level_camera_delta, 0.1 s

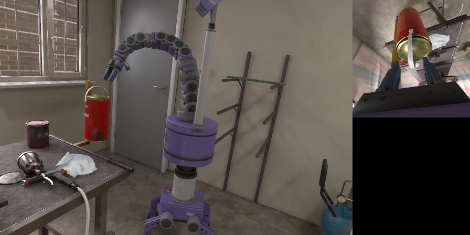R -414 166 1469, -31 87 -38, 77 0 -63, 54. Base. Camera 1351, 3 24 97, 99 -11 0

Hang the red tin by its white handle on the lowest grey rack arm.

R499503498
